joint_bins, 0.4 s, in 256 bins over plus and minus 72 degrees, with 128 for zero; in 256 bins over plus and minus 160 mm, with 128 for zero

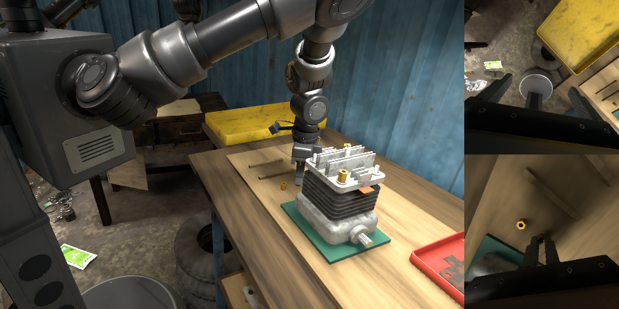R joints -46 134 11 115 -40 11 34, 435 -458 878, 0 0 -100, 95 32 0, 13. L joints 127 0 -114 76 -77 42 163, 551 48 1102, 0 0 -100, 0 -100 0, 110. Torso joints 683. Camera -173 -690 1297, 70 53 -48, 61 -79 0

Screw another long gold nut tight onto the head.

148 129 128 130 117 144 76 1 128 128 128 128 128 128 128 255 128
